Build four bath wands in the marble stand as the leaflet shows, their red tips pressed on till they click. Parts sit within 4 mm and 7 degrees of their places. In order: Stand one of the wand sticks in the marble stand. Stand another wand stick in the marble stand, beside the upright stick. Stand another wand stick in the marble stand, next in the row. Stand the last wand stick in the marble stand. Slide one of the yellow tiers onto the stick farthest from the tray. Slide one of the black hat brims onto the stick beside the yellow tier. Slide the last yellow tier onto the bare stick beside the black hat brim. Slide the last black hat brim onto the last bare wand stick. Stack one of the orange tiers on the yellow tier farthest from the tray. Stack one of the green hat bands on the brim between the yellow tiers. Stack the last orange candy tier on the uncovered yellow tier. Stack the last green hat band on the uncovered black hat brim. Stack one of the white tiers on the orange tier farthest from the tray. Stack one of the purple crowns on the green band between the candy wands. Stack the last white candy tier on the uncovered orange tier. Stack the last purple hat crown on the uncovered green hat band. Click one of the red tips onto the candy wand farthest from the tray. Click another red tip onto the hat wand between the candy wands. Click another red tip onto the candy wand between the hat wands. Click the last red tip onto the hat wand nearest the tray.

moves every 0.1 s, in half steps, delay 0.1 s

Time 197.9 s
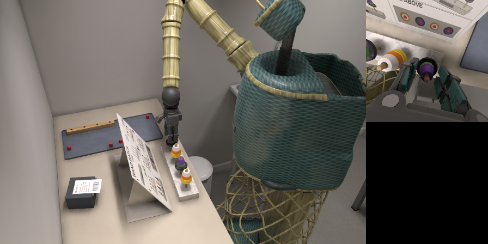C538 R489762557500600500470500596048e500613637

R469414514499500503500e570470552
R444430528499500503500e559488558
R419458540499500503500e536510553
R404486546e514524542
R402504547499502503500e499530530
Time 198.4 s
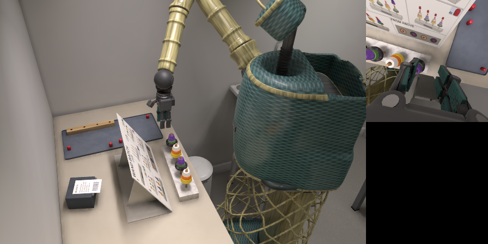C538 R474745564498600499470501595048e512612651

R404512546500502504500e492532523
R404514546500500506483e487532516
R403520542e480534510
R399524537500500504500e473534502
R397526523500500506500e461532489
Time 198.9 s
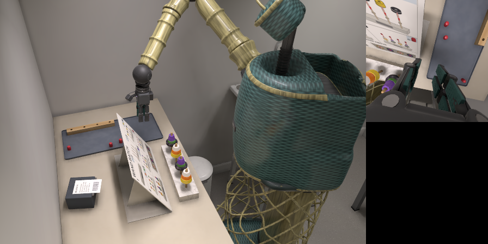C538 R448749577495600498470501596031e508622656

R396528508500500506500e450532477
R397532495500500506500e444536466
R398534486500500506500e442538461
R398534480498500507500e440540457
R397534478e441540454
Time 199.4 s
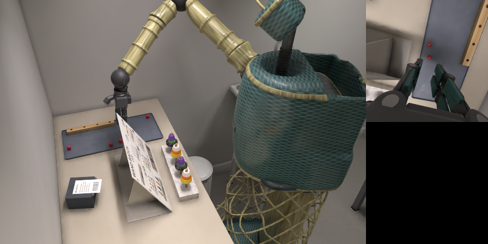C538 R419757577492600498470500596031e493632647

R399536477498500505500e442546452
R398536475498500507500e444548451
R399534473e446552450
R400534475500500506500e448556449
R400534475498500507500e452558448
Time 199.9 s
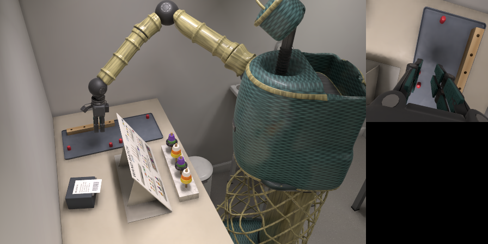C538 R391767571489599496470500596031e477646633

R397534474498500507500e452562444
R397534474e453570439
R400534475500500506500e456572438
R411532477498500507500
R424526480
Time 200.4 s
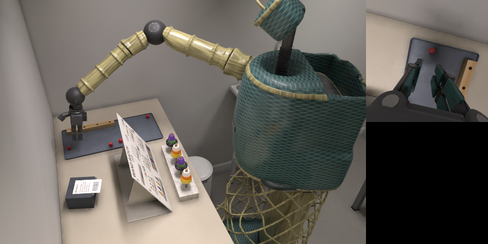C538 R364776565485599495470500595031e465665617

R445518485
R465512488
R484504493
hold
hold
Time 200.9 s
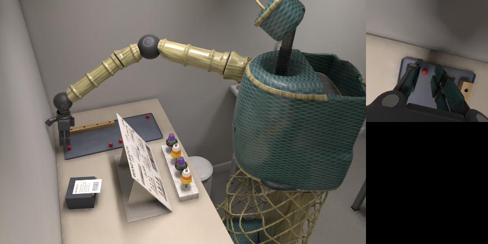C538 R353780563484599495470500595031e462672610

R501500497
hold
hold
hold
R501500497
hold
